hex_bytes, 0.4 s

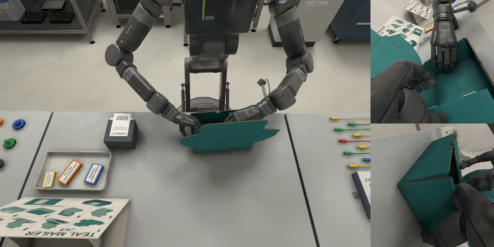R 19 866 444, 21 81 -56, 98 -13 18, 27, tips 15 26 124, 21 68 125, 5 68 125, -12 68 122, -28 70 109. L 184 790 453, -26 96 -7, 93 27 26, 51, tips 15 -14 124, 21 -80 125, 4 -80 125, -13 -81 121, -27 -83 109. Base. Camera 1740, -1 86 51, 100 2 0

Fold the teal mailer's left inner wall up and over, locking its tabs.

8007FB801800800800B898008008008008008008008008008008008008008008007E293E63091C6C98CA7CE800800800800800800800800800800800800800800800800800800
